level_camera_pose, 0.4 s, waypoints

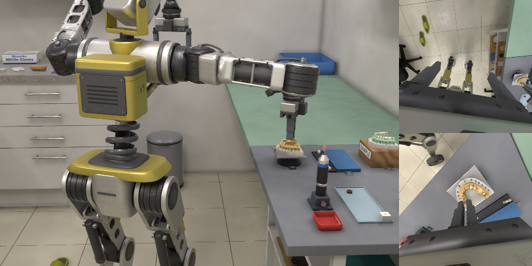R 294 508 1474, 0 100 0, 45 0 90, 7. L -100 278 1755, 0 100 0, 95 0 -30, 110. Base. Camera 612, 0 32 95, 100 0 0
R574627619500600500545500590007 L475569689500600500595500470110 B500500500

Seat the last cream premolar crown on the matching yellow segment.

R572630618500600500541500591004
